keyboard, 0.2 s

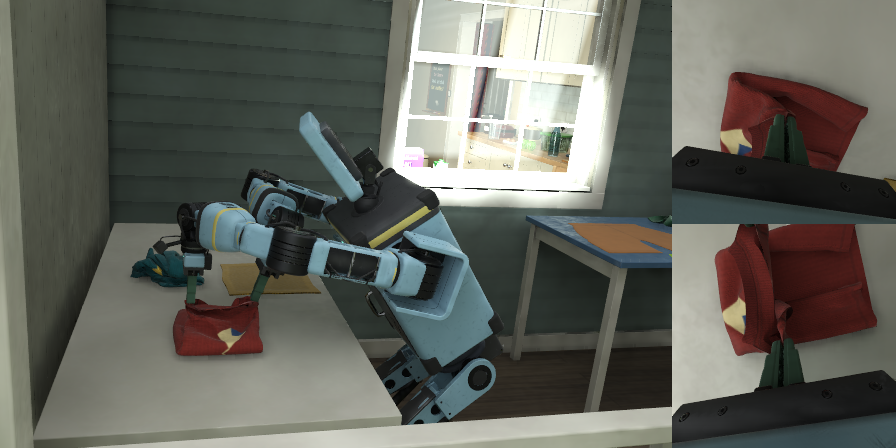R -163 608 1513, -32 93 -15, -25 7 96, 3. L -319 607 1471, -3 100 -9, -26 8 96, 3. Base. Camera 1514, 2 26 97, 100 -8 0

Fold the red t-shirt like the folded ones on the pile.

R> x2 L> x3 B 0 -25 0.0
